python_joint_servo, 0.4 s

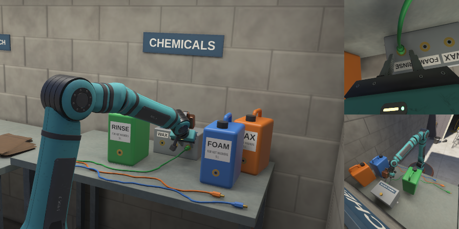R joints -2 6 104 35 25 -44, 859 88 83, 72 27 -64, -36 93 0, 40. Camera -329 -780 520, 76 62 -20, 64 -77 6
arm.servo_j([-0.043, 0.102, 1.821, 0.602, 0.438, -0.767])
arm.gripper.move(0.040)

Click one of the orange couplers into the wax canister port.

arm.servo_j([-0.004, 0.068, 1.674, 0.452, 0.649, -0.680])
arm.gripper.move(0.081)
